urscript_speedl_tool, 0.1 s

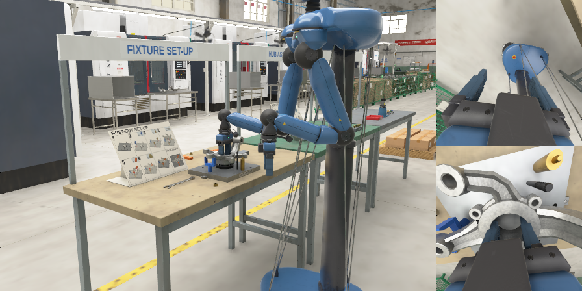R 32 494 2127, 0 100 0, 62 1 78, 47. L 211 441 1629, 0 100 0, 5 0 100, 94. Base. Camera 1432, 0 20 98, 100 1 0

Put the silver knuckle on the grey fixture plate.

speedl(in_tool([-0.001, -0.004, 0.071, 0.00, 0.00, 0.00]), a=5) # right
rq_move(20) # right
speedl(in_tool([0.000, 0.000, 0.000, 0.00, 0.00, 0.00]), a=5) # left
rq_move(0) # left
set_base([0.000, 0.000, 0.00])
